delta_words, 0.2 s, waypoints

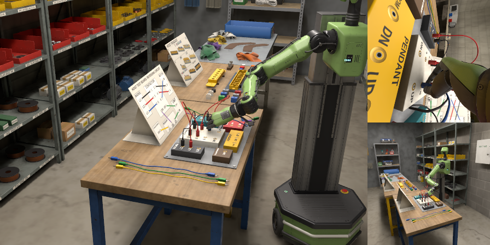R 140 818 1849, -44 64 63, -82 -1 -57, 1, tips 15 38 123, 16 61 127, 7 45 62, -10 43 56. Base. Camera 1676, 0 40 92, 100 -1 0

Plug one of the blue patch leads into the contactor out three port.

R right 0 tipaway 0 open 3t499498500i499503500m500500500r500500500 B500500500
